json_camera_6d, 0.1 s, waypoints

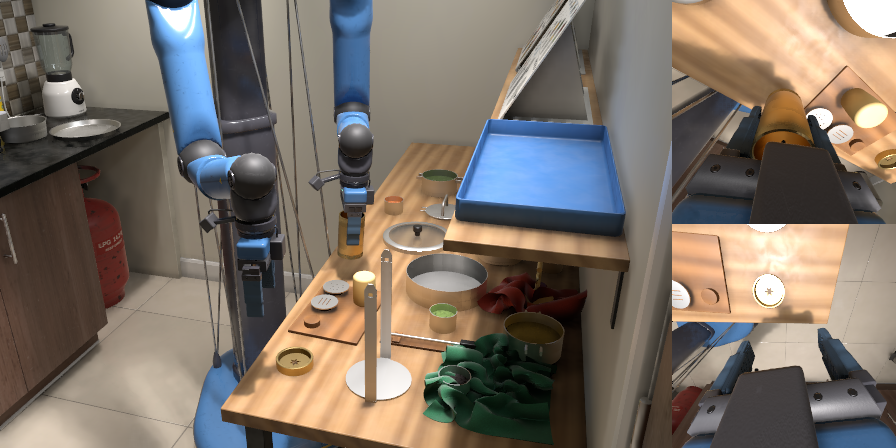R -132 126 1136, 2 91 41, -11 41 -91, 88. L 35 22 1488, -4 91 42, 9 42 -90, 60. Base. Camera 740, -2 -91 -41
{"right": {"position": [-0.132, 0.126, 1.136], "rotation": [0.994, 0.026, -0.105, -0.106, 0.410, -0.906], "gripper": 0.088}, "left": {"position": [0.035, 0.022, 1.488], "rotation": [0.996, -0.004, 0.094, 0.087, 0.419, -0.904], "gripper": 0.060}, "base": [0.000, 0.000, 0.000]}

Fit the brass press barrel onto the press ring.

{"right": {"position": [-0.133, 0.125, 1.136], "rotation": [0.993, 0.025, -0.115, -0.115, 0.408, -0.906], "gripper": 0.088}, "left": {"position": [0.035, 0.021, 1.488], "rotation": [0.996, -0.003, 0.087, 0.081, 0.419, -0.904], "gripper": 0.049}, "base": [0.008, -0.037, 0.000]}
